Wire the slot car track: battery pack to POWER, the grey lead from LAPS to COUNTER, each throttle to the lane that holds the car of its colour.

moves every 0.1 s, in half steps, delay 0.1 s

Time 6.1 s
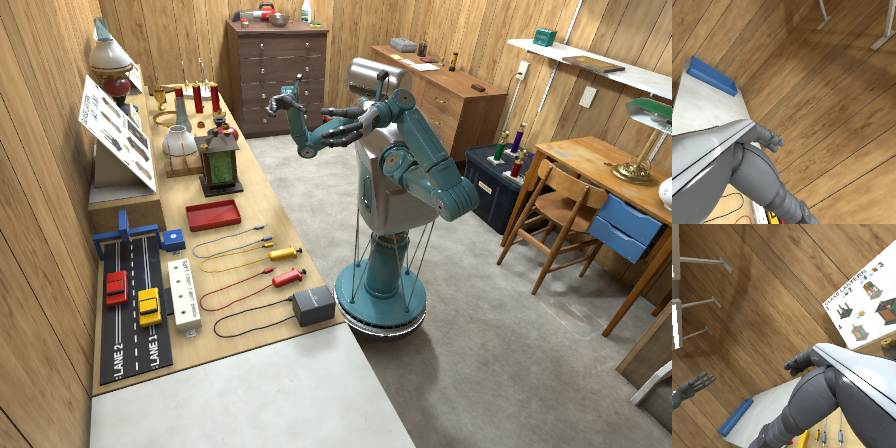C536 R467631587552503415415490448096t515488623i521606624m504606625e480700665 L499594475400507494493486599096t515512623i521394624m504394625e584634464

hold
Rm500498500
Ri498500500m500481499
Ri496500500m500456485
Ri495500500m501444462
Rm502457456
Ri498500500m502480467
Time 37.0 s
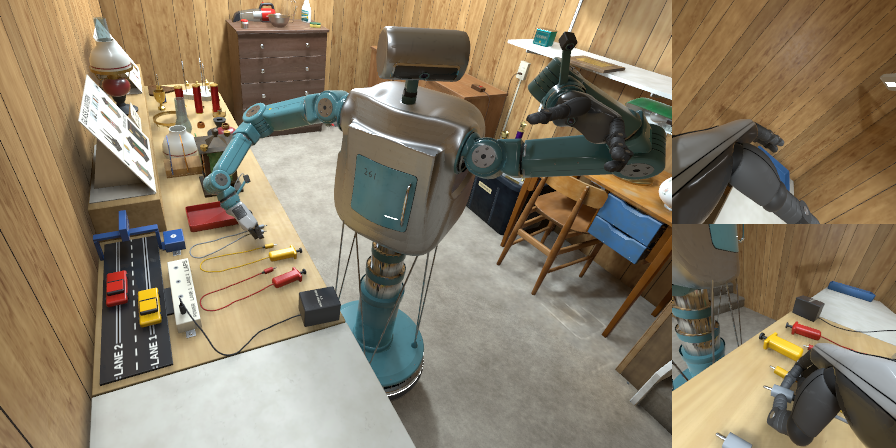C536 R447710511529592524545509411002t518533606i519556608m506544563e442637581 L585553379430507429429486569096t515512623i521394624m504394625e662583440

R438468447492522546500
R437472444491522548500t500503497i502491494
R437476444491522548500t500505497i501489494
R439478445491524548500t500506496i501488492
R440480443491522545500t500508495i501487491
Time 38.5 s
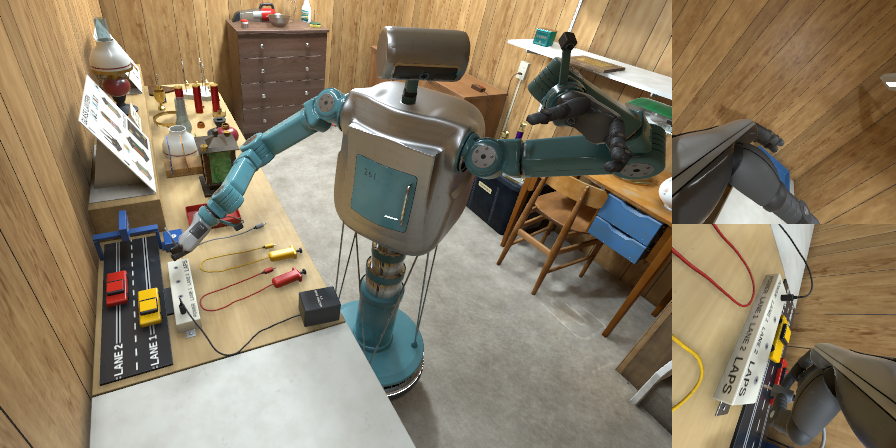C536 R395697468429568520473499404002t518534606i519556608m506545563e445656553 L585553379430507429429486569096t515512623i521394624m504394625e662583440

R487514490e510514483
Rt500509495i503485490
R499504502502500501500t499504497i502489493
Rt499501498i502491494
Ri500491494
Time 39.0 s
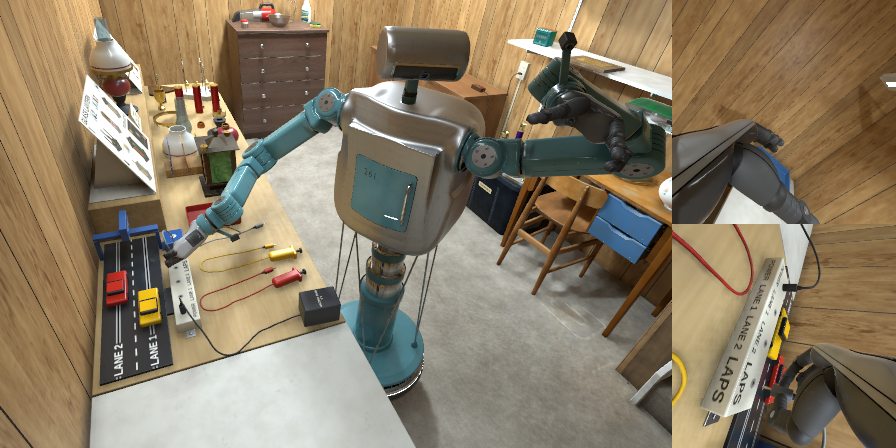C536 R393699466427565521471498404002t517533606i523555608m506545563e446658550 L585553379430507429429486569096t515512623i521394624m504394625e662583440

hold
Rt501502498i500492495
hold
R502502501499500502500
R503506499498500508500
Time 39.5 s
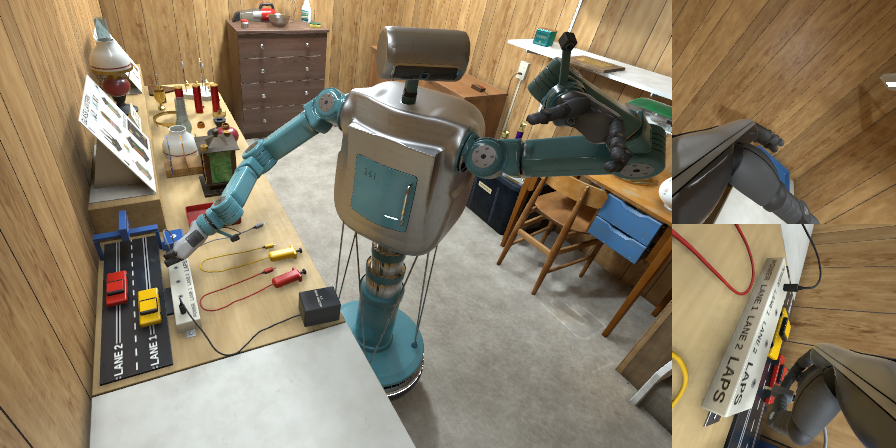C536 R393699467426564521471498404002t518533606i519555608m506545563e447658551 L585553379430507429429486569096t515512623i521394624m504394625e662583440

R505508498498500515500
R505510498496500519500
R504512500495500520500
R502512501
R502510501
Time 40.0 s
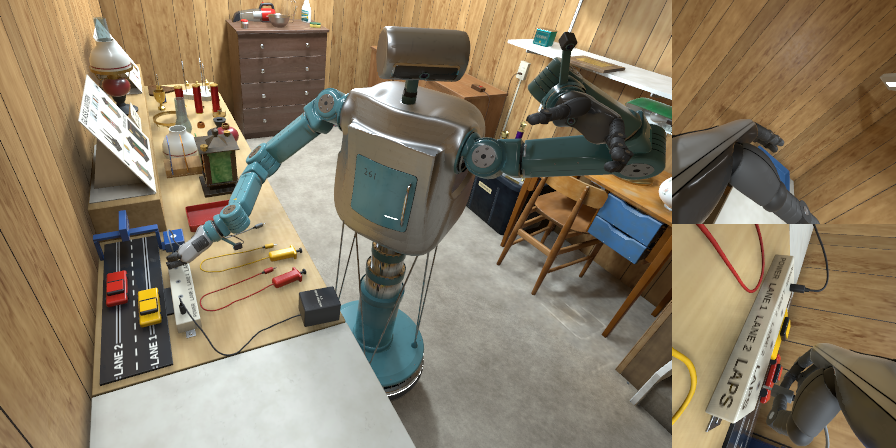C536 R394701466418554519472491405003t518533606i519555608m506545563e450662551 L585553379430507429429486569096t515512623i521394624m504394625e662583440

R500508500501500503500
R500508500
R500508500
R500508500
hold
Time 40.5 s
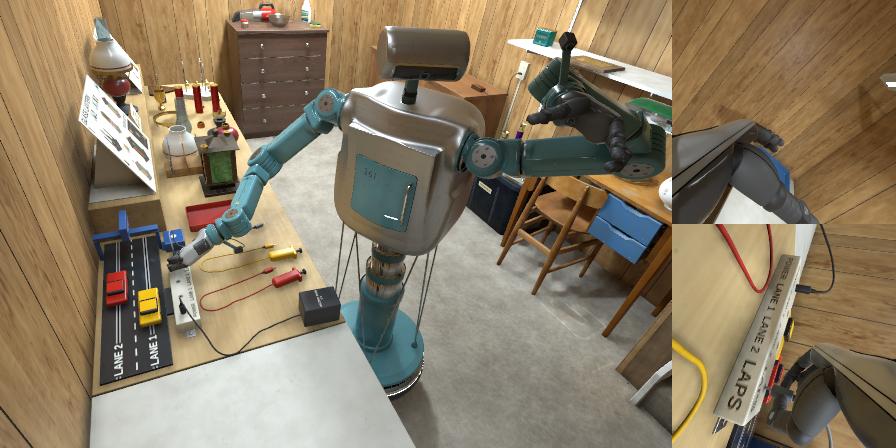C536 R394703466417553519472491405003t518533606i519555608m506545563e451663550 L585553379430507429429486569096t515512623i521394624m504394625e662583440

Rt500504497i501491494
Rt500506497i502489493
Rt501507496i503488492
Rt501509495i503486491
R498504499501500498500t501511494i504484489
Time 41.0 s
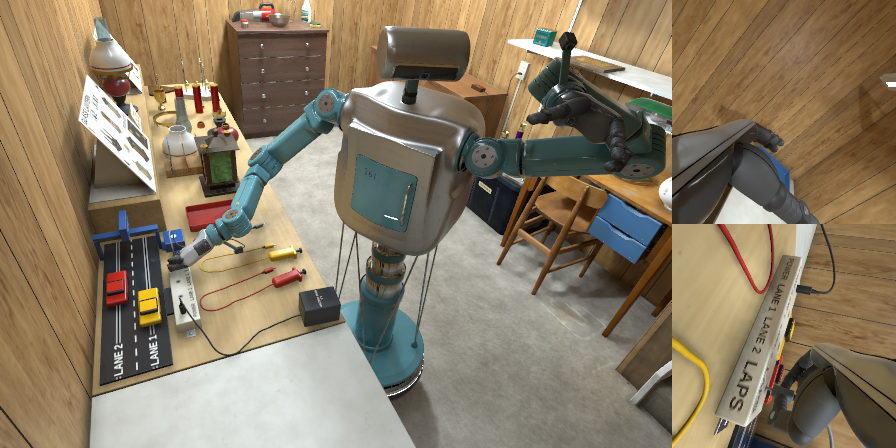C536 R394703466417553519472491404002t518533606i519556608m506545563e451663550 L586553379430507429429486569096t515512623i521394624m504394625e662583440

R498508499
R498512499501500498500
R498516499502500497500
R498516499
R500516500
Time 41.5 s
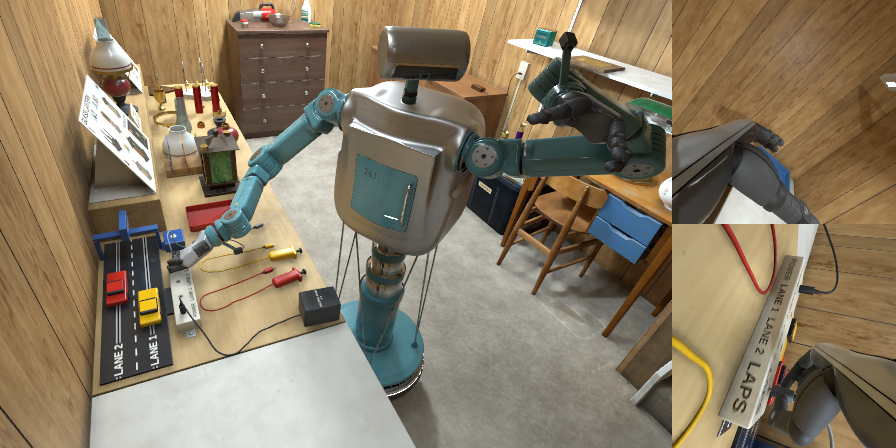C536 R393705466418554520472492404002t517534606i519556608m506545563e451663550 L586553379430507429429486569096t515512623i521394624m504394625e662583440

R500518500
R500520500
R499524502498500499500
R501526503
R499522502
